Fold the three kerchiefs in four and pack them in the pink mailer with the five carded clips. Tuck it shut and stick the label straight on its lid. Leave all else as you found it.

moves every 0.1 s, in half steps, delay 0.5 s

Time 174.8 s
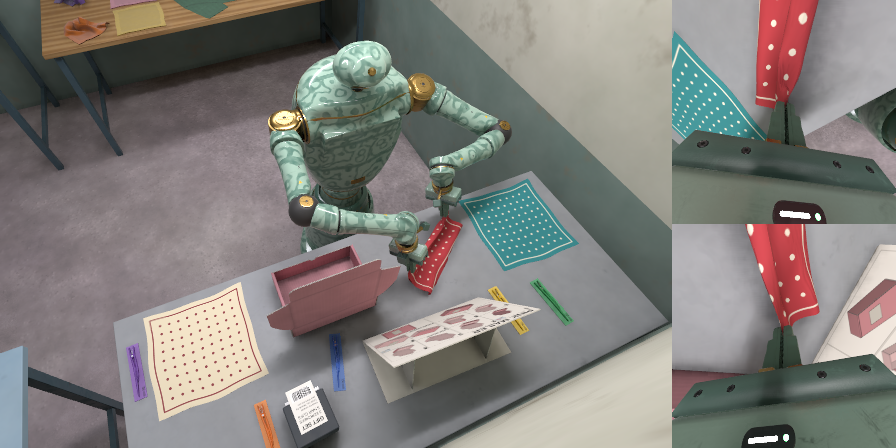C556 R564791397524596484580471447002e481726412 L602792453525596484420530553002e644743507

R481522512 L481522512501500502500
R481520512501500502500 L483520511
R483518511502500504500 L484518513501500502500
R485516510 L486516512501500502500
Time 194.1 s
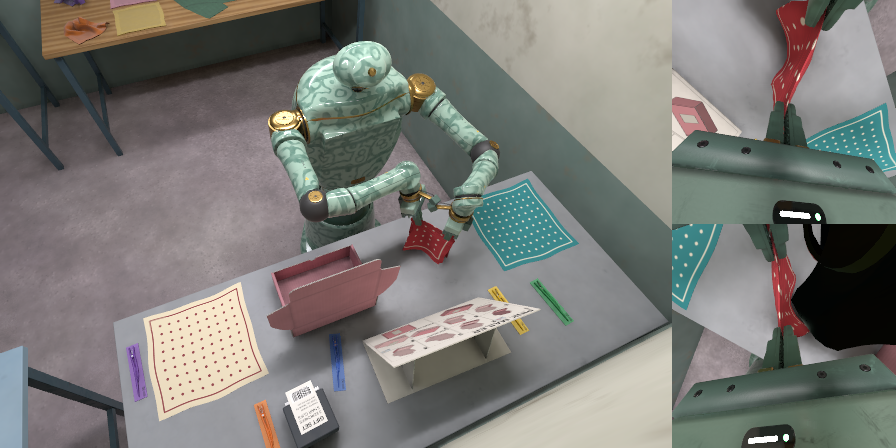C556 R573774432532593484457500410003e489724414 L596774420499600500544500590004e628742482

R459460476496478502500 L469458496496476500500
R451460471495478503500 L461460495496476500500
R449462470495476503500 L456462493496476500500
R450466469496476502500 L456468493496476500500
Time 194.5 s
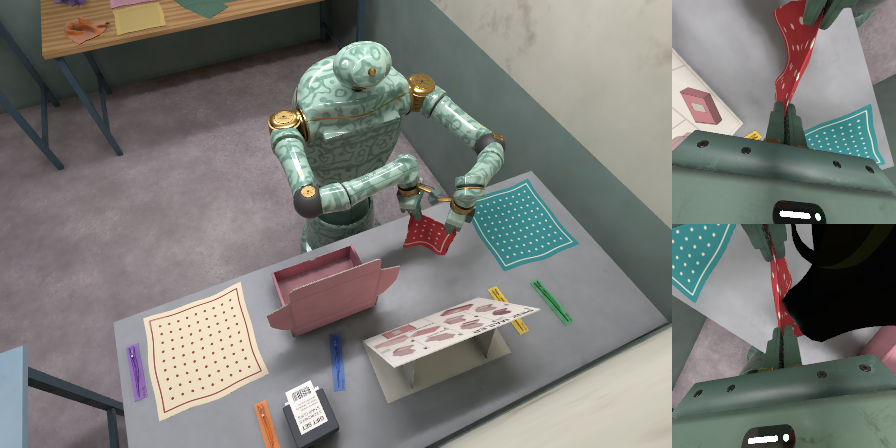C556 R570764431534593486464500407003e485718413 L594764421498600500537501593004e629733480

R453472470496476502500 L459472494496476500500
R458478472494478501500 L461478495496478500500
R464484474494478501500 L464482496494478501500
R468486474494478501500 L467486497493476499500
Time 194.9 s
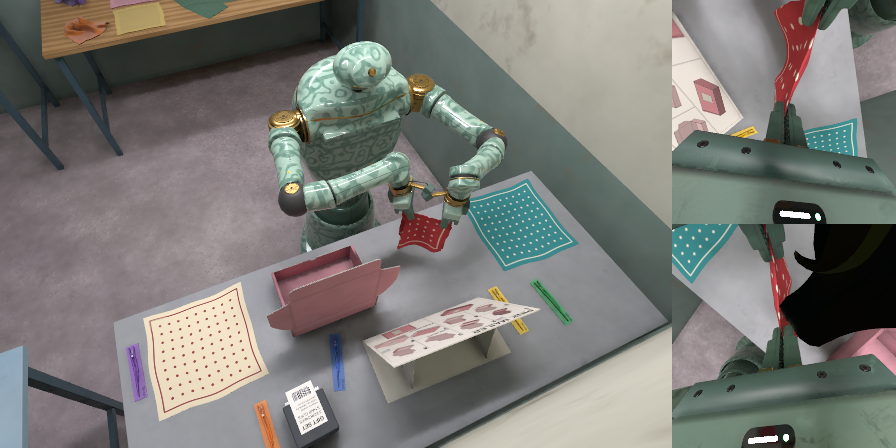C556 R560754425535593489481495402003e473712411 L586755419498600496519505598004e626724477

R471486474493478499500 L469488496493476499500
R471488474493478499500 L469488496493478499500
R472490476493478499500 L470488498493478499500
R474490475493478499500 L472490499493478499500
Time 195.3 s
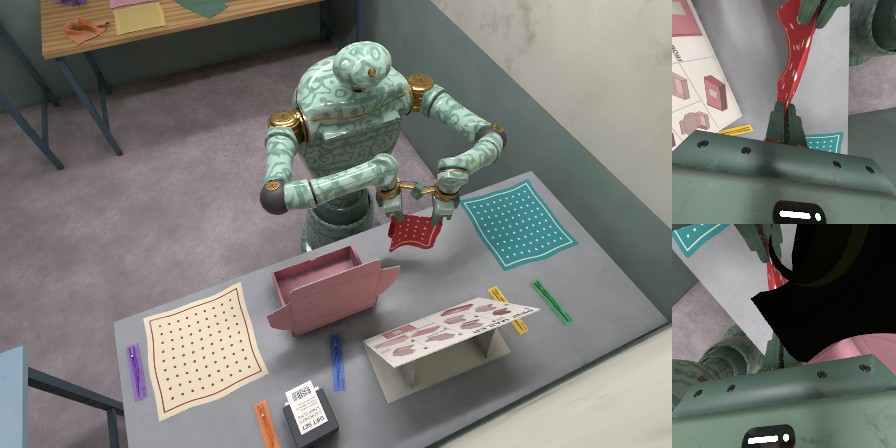C556 R551750419536593492498492400003e462710410 L578750418499600492503508600004e623718474

R475490477495478498500 L472490499493478499500
R476492476495478498500 L471492497495478498500e481488490
R478494475493476499500 L472494499495478498500
R481496476493476499500 L474496498493478499500
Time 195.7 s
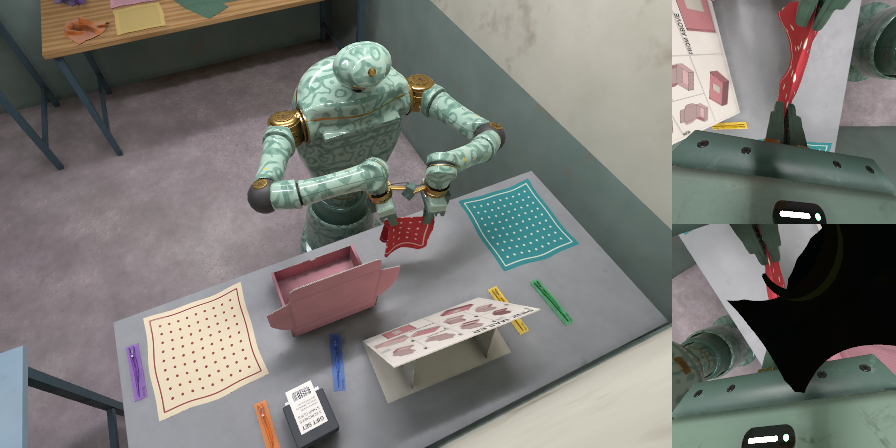C556 R545747414538592493514487402003e454709411 L571748417501599487486513598004e620714473

R483498480493480499500 L477498499493478499500
R489498488496488500500
L494498501
L501500502500500500500
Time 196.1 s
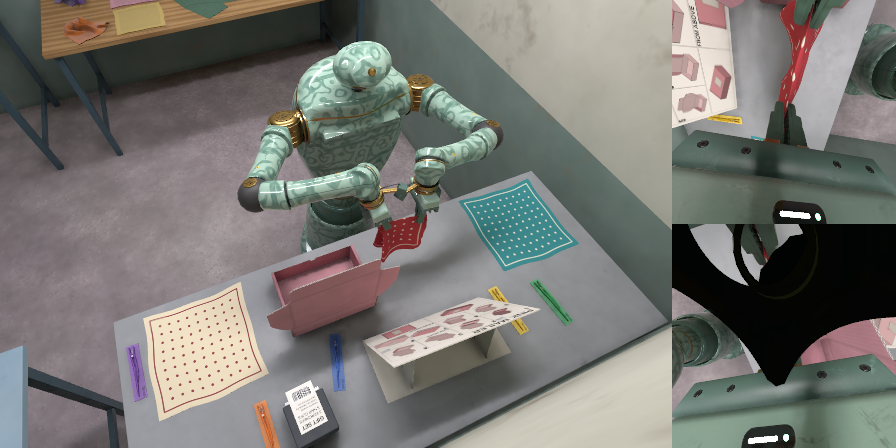C556 R540746409540592495530482406003e448709412 L565746417505598483471518594004e616711471

hold
R500500500
hold
hold
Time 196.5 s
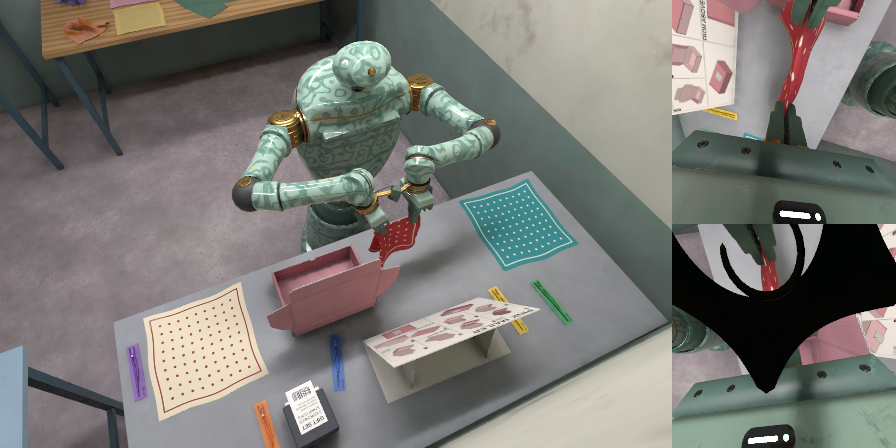C556 R537745406541591496538479410003e445710412 L562746416507598480462521590004e614709470

hold
hold
hold
B500499500
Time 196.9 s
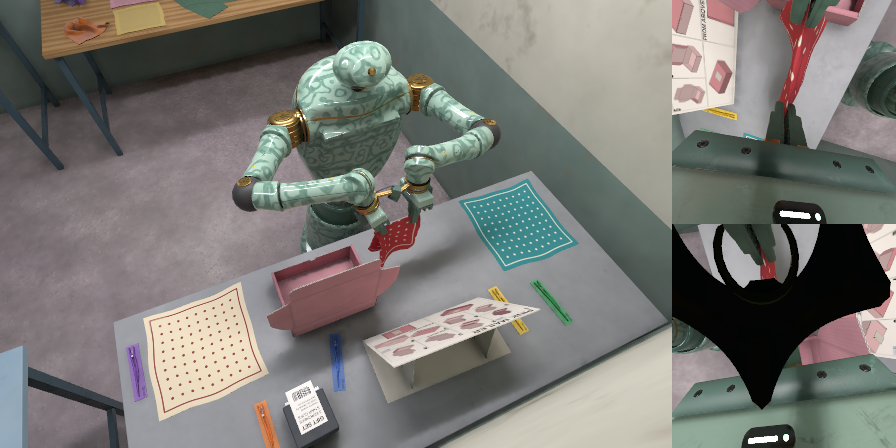C556 R537745406540591496538479410003e446709412 L562746417507598480462521590004e614709470

B500493500
B500482500
B500470501
B500459501
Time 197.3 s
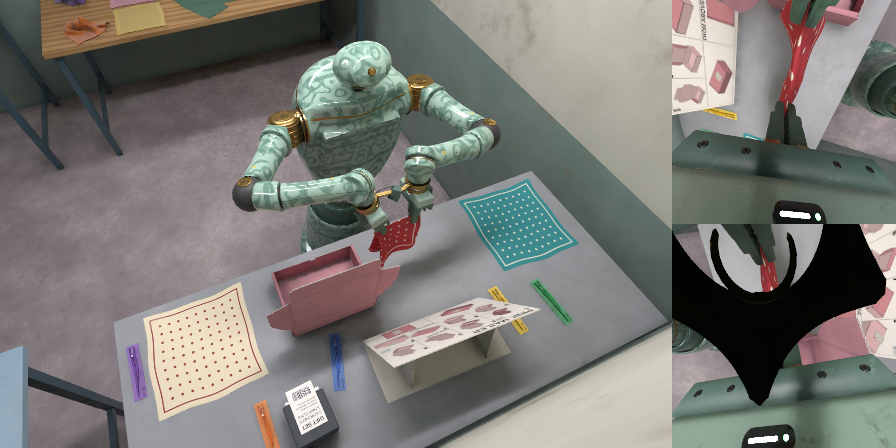C556 R537745406540591496538479410003e446709412 L562746417507598480462521590004e614709470

B500451501
B500446501
B500444501
B500444501
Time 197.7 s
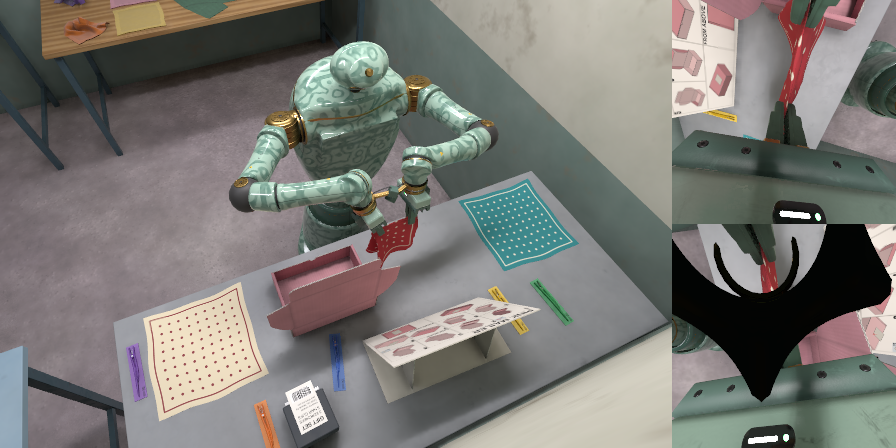C556 R532745403540592496538479410003e440709410 L557746414507598480462521590004e608709467

B500447500
B500452500
B500461501
B500471501
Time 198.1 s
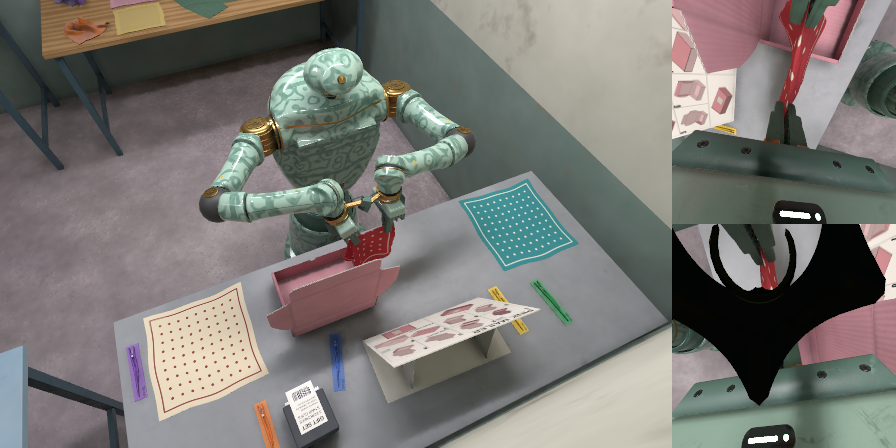C556 R515745396540591496539479410003e425709403 L539746407507598480462521590004e594709461

B500482500
hold
hold
hold
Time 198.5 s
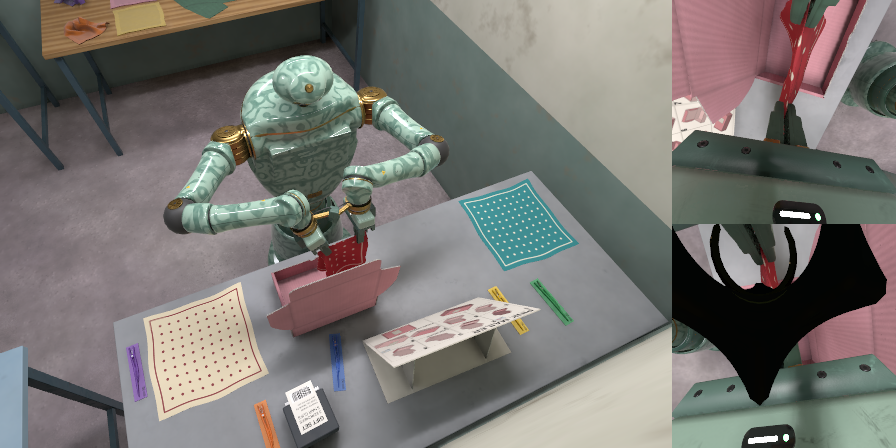C556 R493745386541591497539479410003e402710393 L518746397507598480461521590004e570709451

hold
hold
hold
hold
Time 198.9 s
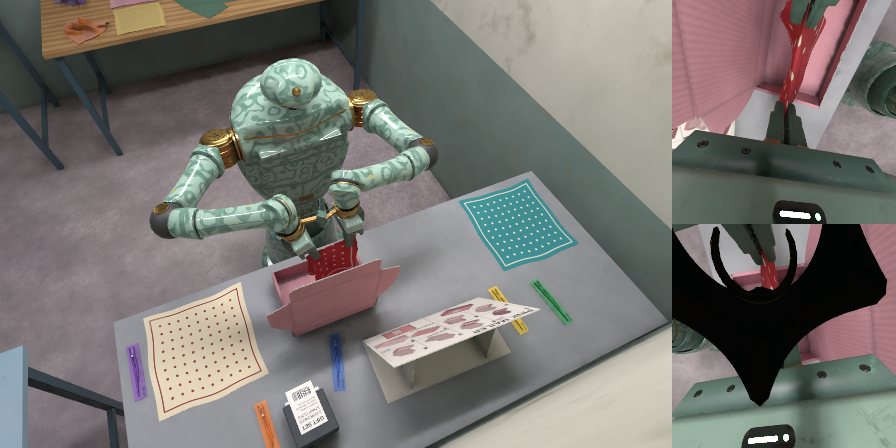C556 R489745385541591496539479410003e397710391 L514746396507598480461521590004e566709449

hold
hold
hold
R502502486494500497500 L503502485494500497500
